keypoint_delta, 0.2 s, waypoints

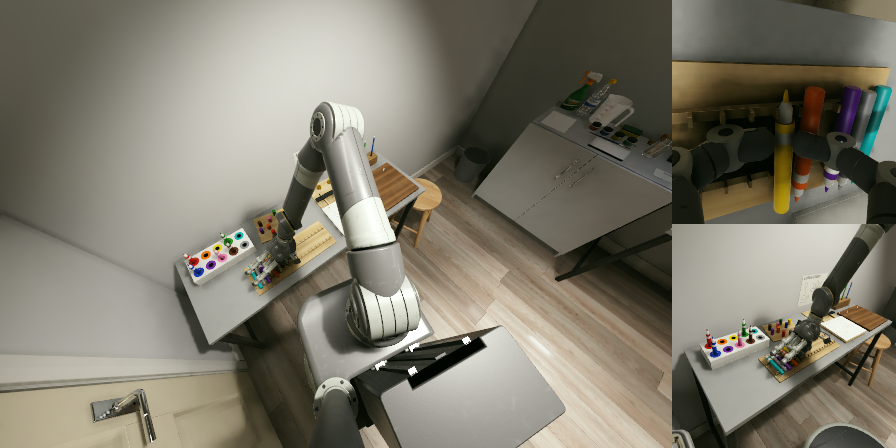R -253 928 361, -30 92 -26, -69 -40 -60, 12, tips 0 -19 158, 30 124 157, 0 16 160, -30 123 159. Base. Camera 1703, 0 85 53, 100 0 0

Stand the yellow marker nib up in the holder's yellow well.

R500500500493496494506504505t500505500i500500500m500495500r500502498 B500500500
